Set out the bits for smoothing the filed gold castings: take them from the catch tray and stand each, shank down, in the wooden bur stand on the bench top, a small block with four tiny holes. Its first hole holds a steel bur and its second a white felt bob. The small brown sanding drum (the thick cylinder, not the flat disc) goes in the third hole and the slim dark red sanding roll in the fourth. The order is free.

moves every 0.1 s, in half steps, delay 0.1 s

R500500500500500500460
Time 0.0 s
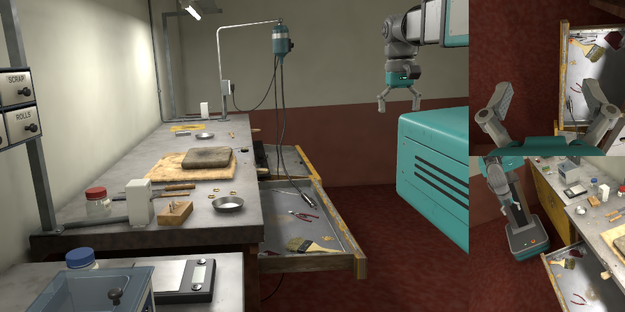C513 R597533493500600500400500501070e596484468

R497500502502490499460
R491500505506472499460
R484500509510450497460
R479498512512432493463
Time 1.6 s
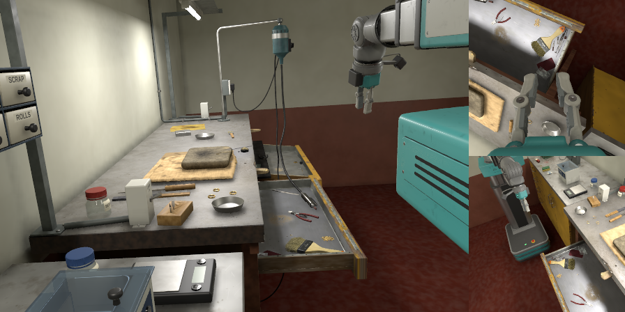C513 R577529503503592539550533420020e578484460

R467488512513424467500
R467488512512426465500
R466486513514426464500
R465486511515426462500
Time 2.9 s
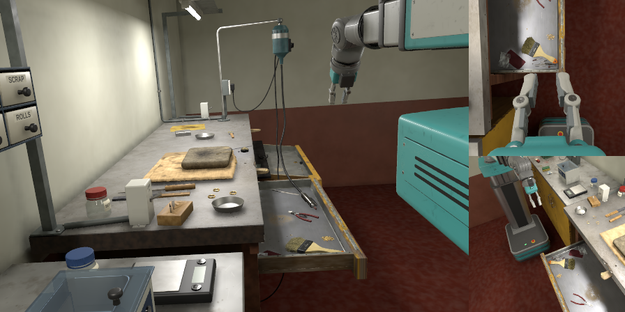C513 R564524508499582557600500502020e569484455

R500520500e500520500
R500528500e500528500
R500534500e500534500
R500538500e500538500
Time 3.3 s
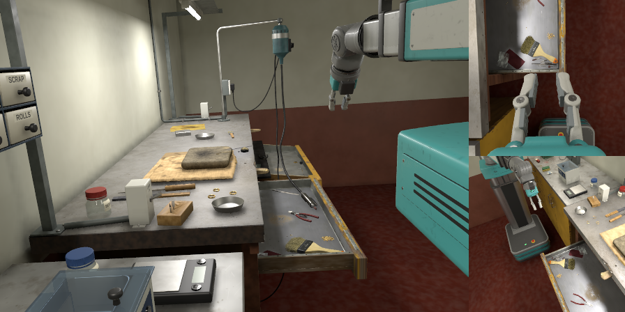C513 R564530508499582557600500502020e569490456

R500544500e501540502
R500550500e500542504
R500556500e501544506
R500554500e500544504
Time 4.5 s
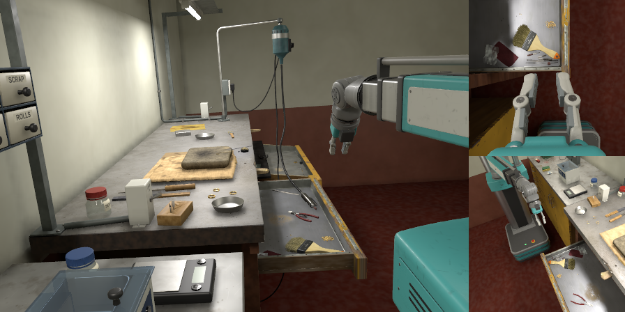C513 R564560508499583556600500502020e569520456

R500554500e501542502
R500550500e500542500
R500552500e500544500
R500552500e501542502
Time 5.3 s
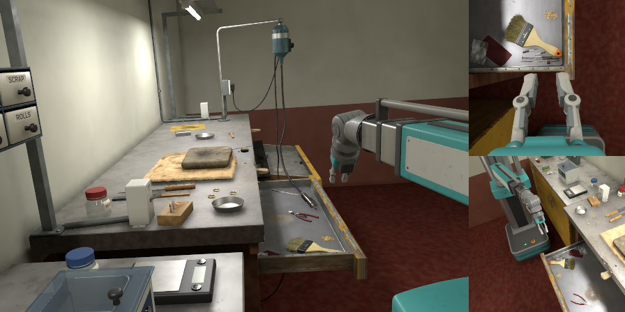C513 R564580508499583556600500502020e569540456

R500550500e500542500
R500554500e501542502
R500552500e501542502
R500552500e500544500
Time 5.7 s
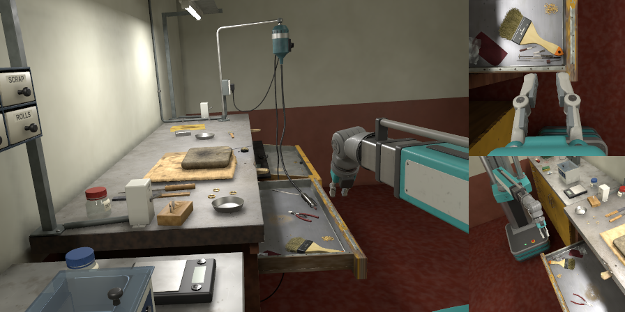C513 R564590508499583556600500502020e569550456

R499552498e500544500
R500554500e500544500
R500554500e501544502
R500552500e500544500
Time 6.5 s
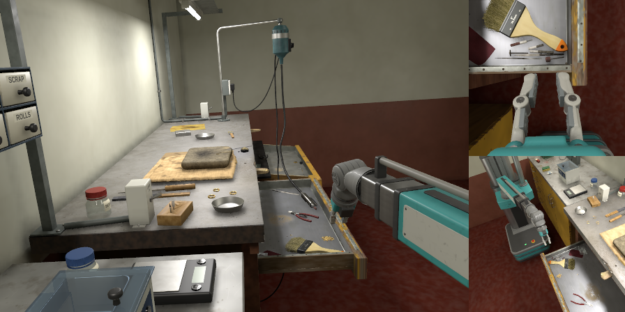C513 R564610508499583556600500501020e568570456

R500548500e502544499
R500542500e502542495
R500532500e502536495
R500522500e501524497
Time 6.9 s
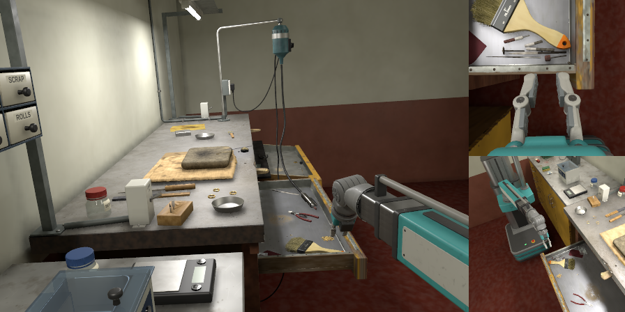C513 R564619508499582557600500502020e569579456

R500514500e502514499
R500508500e502508499
hold
hold
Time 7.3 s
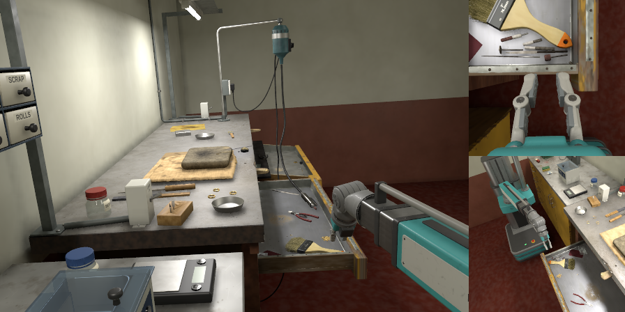C513 R564621508499582557600500502020e569581456

R501512513487500501500
R502524531472500500500
R500526541468500500500
R499522535468500500500
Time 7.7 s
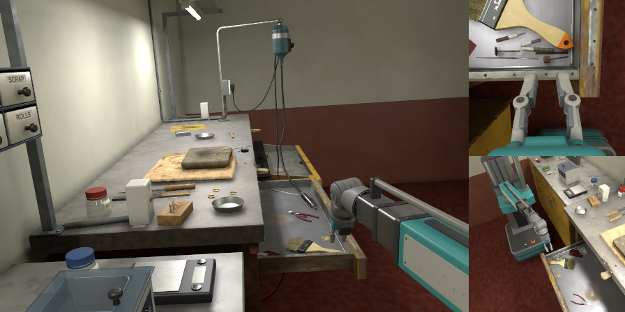C513 R564625513499590544600500501020e568581468

R500520525468500500500
R502516515468500500500
R501514506468502500500
R500510504468502500500
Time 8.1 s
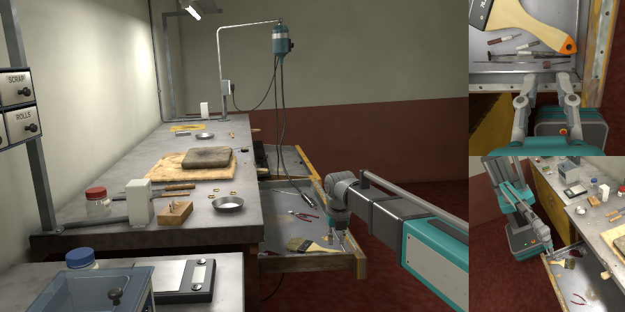C513 R564629517500598520600500501020e568581483

R500506504468500500500
R499504503469500499500
R499500503481500499500
R500500500
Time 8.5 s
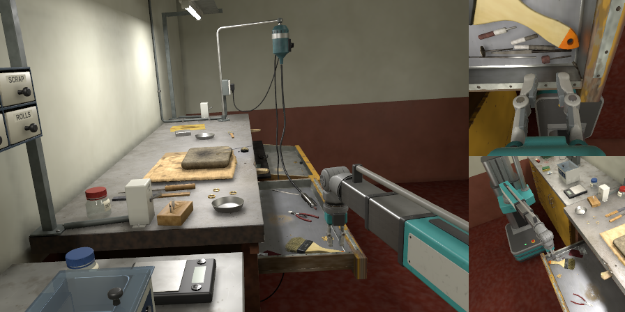C513 R564630518500600500600500501020e567581494

hold
hold
hold
R500510500e500510500
R500526500e500526500
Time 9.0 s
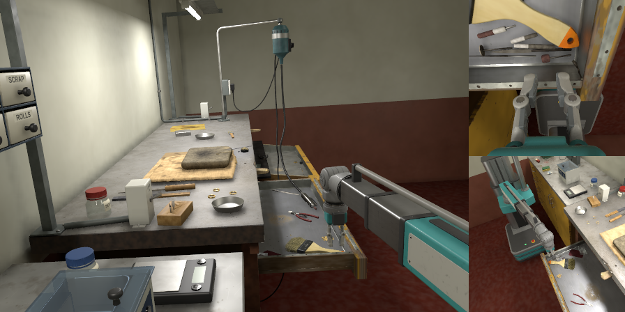C513 R564630518500600500600500501020e567582493

R500538500e500538500
R500536500e500536500
R500524500e500526500
hold
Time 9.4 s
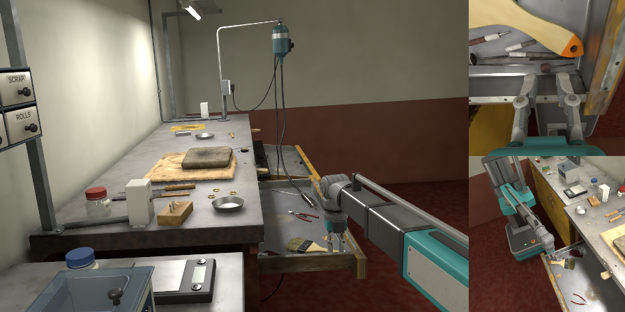C513 R564638518500600500600500501020e567589493

hold
hold
hold
R500500500
R500506500e500506500
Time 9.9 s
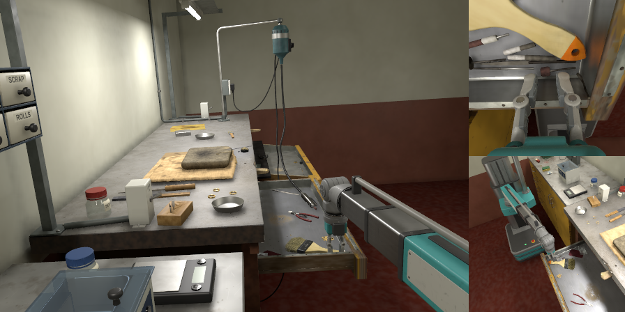C513 R564638518500600500600500501020e567589493

R500516500e500516500
R500522500e500522500
R500514500e500514500
hold
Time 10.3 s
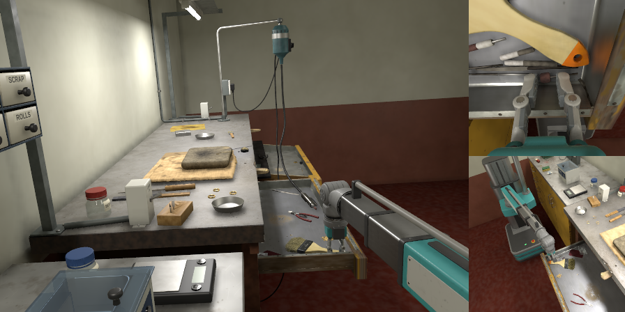C513 R564642518500600500600500501020e567593493

hold
R500500500500500500490
hold
hold
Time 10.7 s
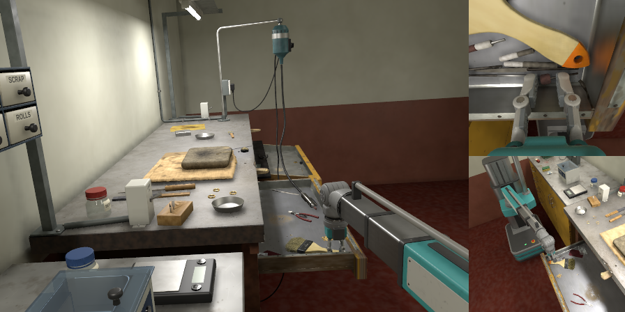C513 R564642518500600500600500501015e567593493

hold
R500500500
R500500500500500500497
hold
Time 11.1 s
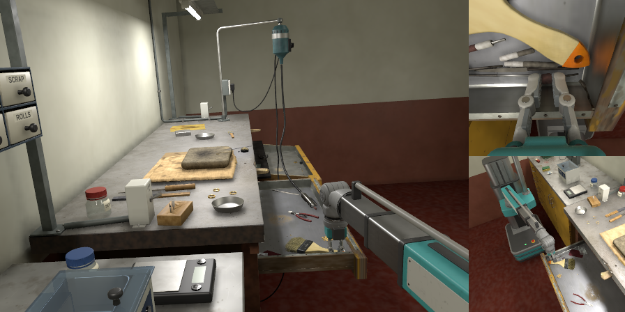C513 R564641518500600500600500501011e567593493

hold
R500498500
R500488500e500488500
R500474500e500474500
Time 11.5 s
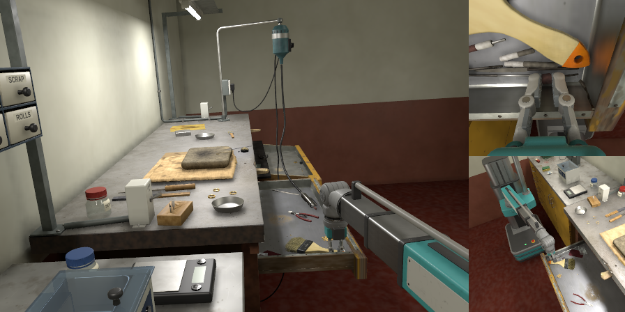C513 R564641518500600500600500501010e567592493

R500468500e500468500
R500472500e500474500
hold
hold
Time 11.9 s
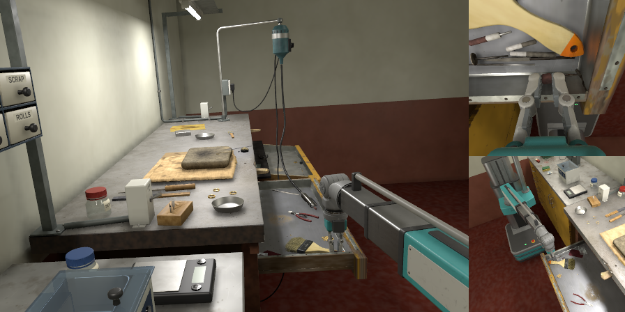C513 R564635518500600500600500501010e567586493

hold
hold
R500500504
R499500531500502500500
R499500558
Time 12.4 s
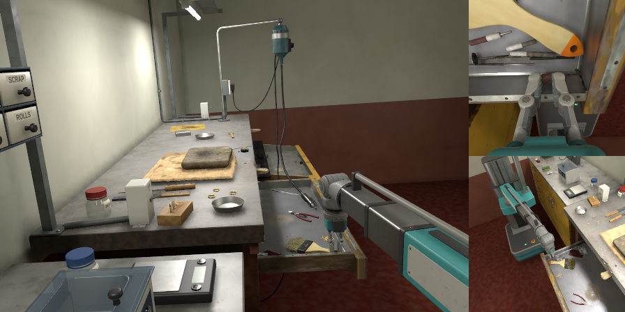C513 R564635519500600500600500501010e567587496

R498500573500504500500
R499500572
R499500572500504500500
R498500565500504500500
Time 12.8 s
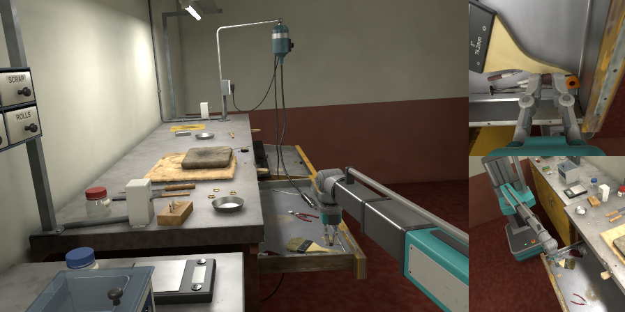C513 R563635534500600500600500498010e566587512

R498500540
R501500513502502499500
hold
hold
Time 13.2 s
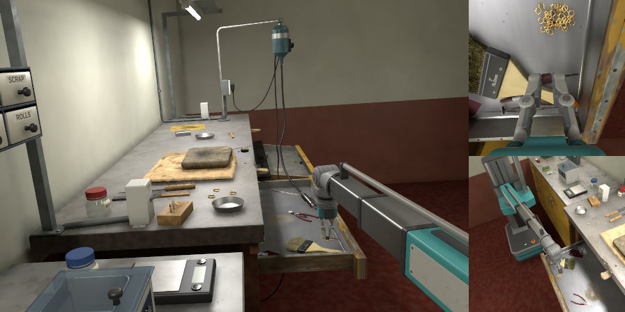C513 R563635542500600500600500496010e566587517

hold
R499510498e502510499
R499524498e502524499
R500532500e502532499
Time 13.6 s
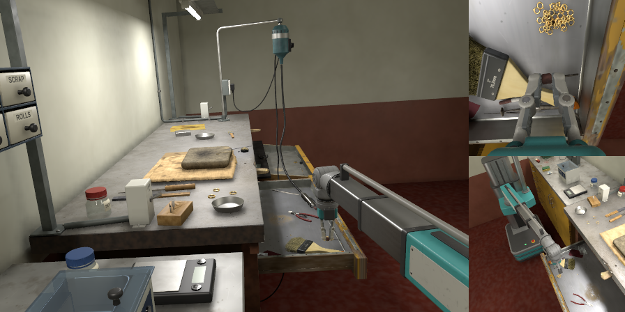C513 R563638541500600500600500496010e566589517

R500526500e503526501
R500512500
hold
hold
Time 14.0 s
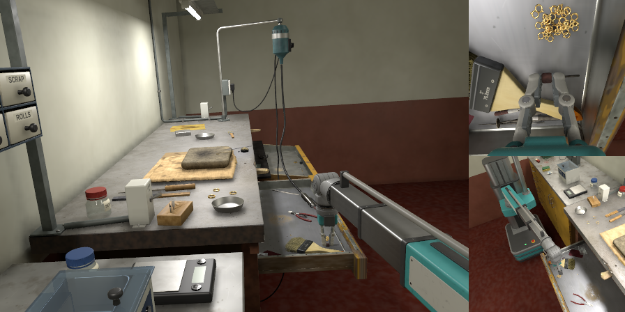C513 R563641541500600500600500496010e566592517

R500500500500500500508
hold
hold
hold
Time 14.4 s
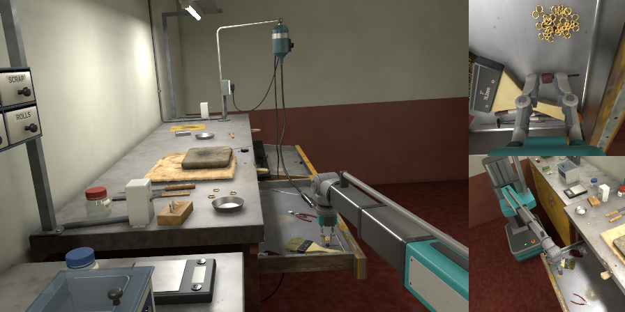C513 R563641541500600500600500496018e566593517

hold
R500500500500500491500
R498498501499500478500
R497494499499500470500
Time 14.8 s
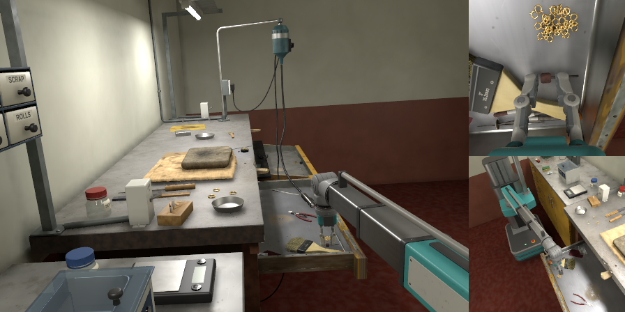C513 R563641542508600500600492496018e562593517

R497492499498500469500
R499488498498500469500
R500486500499502470500
R500490500510530481500
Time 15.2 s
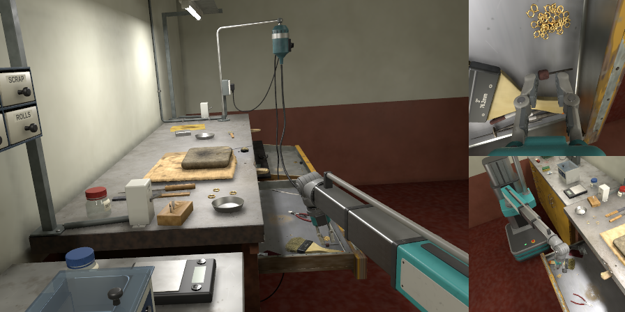C513 R563639541531595499595469496018e552593518

R502496499523566492500
R501498497530584497500
R500500500531588498500
R498500501532588500500
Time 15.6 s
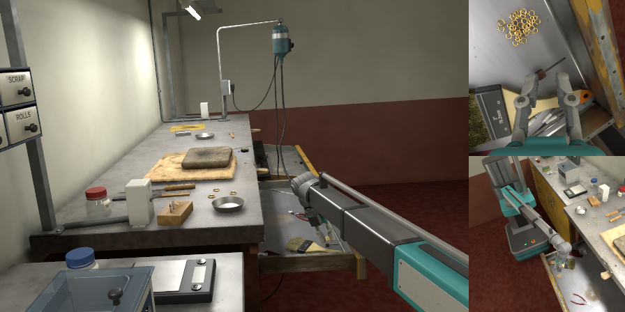C513 R563638541534594499574472439018e551593518

R500500500532588500500
R499500498531588498500
R500500500531588498500
R500500500531588498500
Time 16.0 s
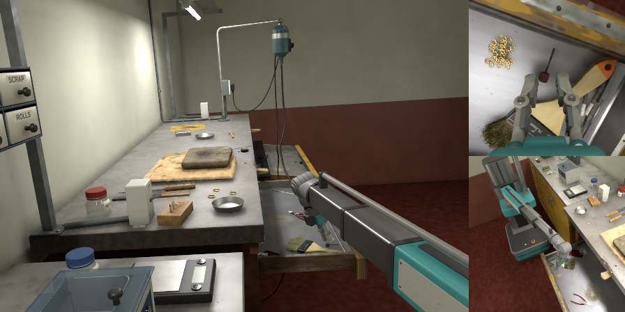C513 R563638541534594499519492402018e551593518

R500500500531588498500
R500500500533588497500
R500500500534588499500
R500500500532588500500
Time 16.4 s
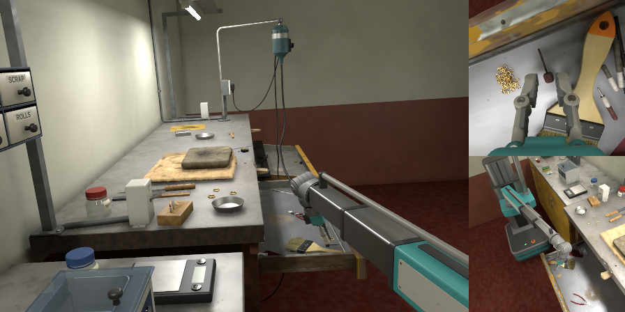C513 R563639541534594499454516413018e551593518

R500498500532588500500
R500498500531588498500
R500498500531588498500
R500500500531588498500
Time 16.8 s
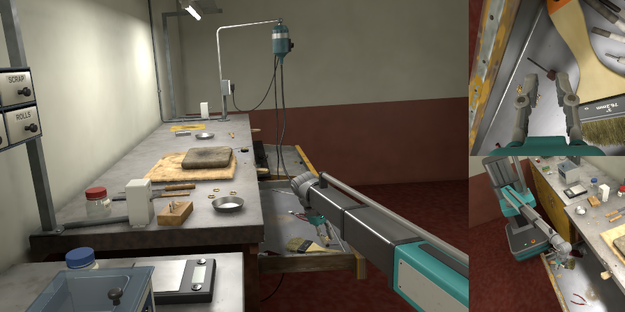C513 R563638541534594499412532466018e551592518

R500500500532588500500
R500500500532588500500
R500500500531588498500
R500500500531588498500
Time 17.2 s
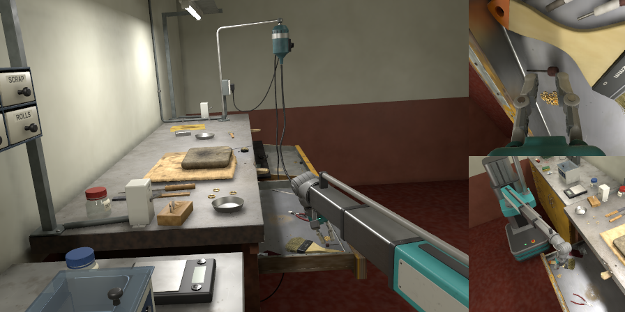C513 R563638541534594499412532536018e551592518

R500500500533588497500
R500500500533588497500
R499500498532588500500
R500498500532588500500
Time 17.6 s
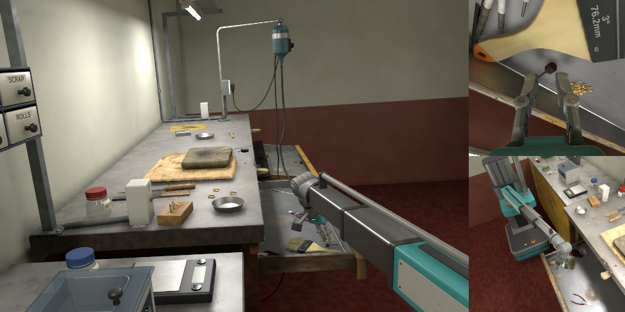C513 R563639541534594499456517588018e551593518

R500498500531588498500
R500500500525572500500
R500500500513536499500
R502500499504510500500
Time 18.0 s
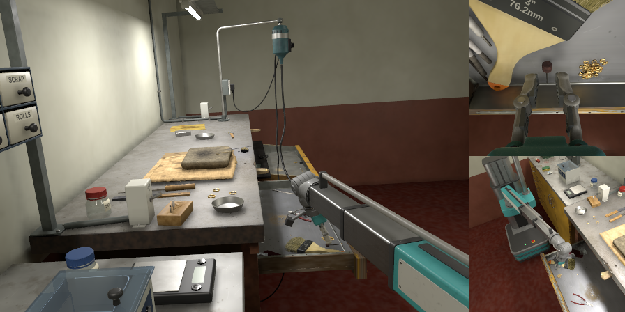C513 R563638541534594499504500600018e551592518

hold
hold
R500504500
R500514500e498514501
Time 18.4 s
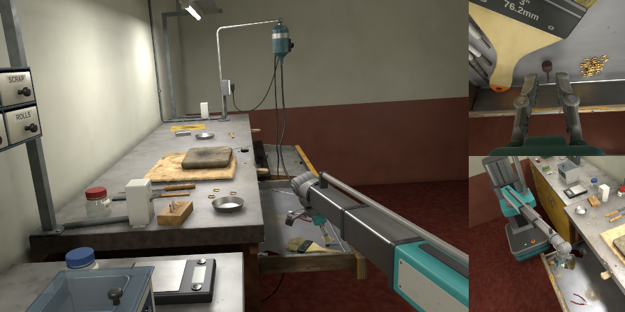C513 R563639541534594499504500600018e551593518

R500524500e498524501
R500522500e498524501
R500512500e498512501
hold
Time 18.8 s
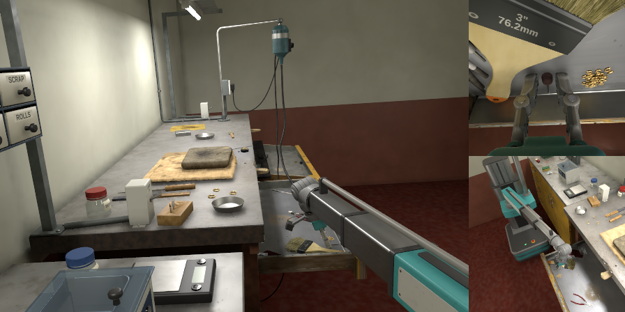C513 R563642541534594499504500600018e551597518

hold
R498502501500500500491
R498502501500500500491
R498502501500500500491
R499502503501500502492
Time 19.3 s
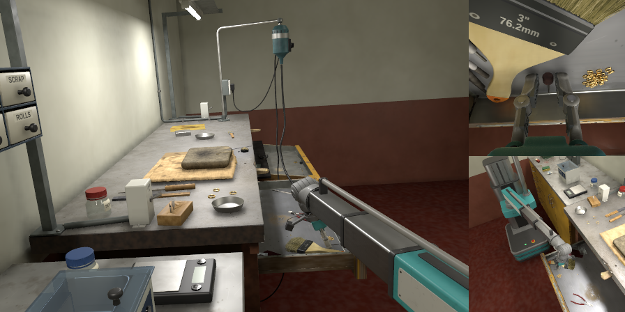C513 R563642541534594499504500600013e551597518

hold
hold
hold
hold
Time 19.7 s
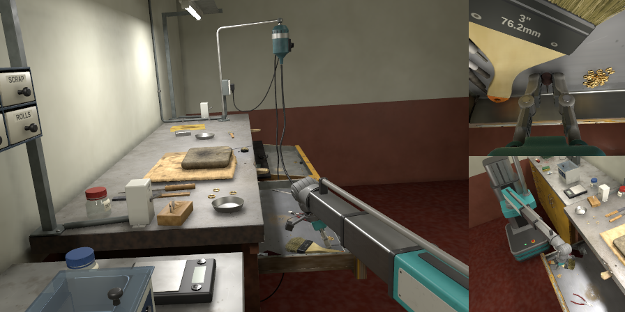C513 R563642541534594499504500600011e551597518

hold
hold
hold
hold
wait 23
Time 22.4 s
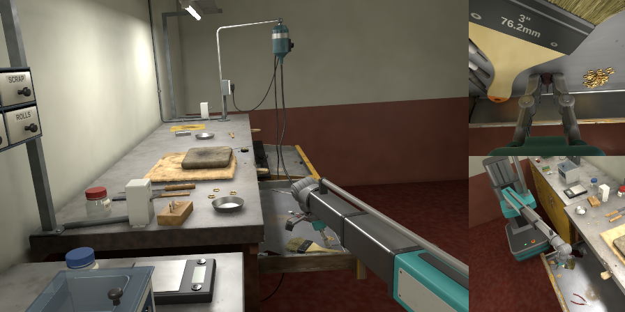C513 R563642541534594499504500600011e551597518

hold
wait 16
R499500503
R499490503e500488500
R501476502e500476500
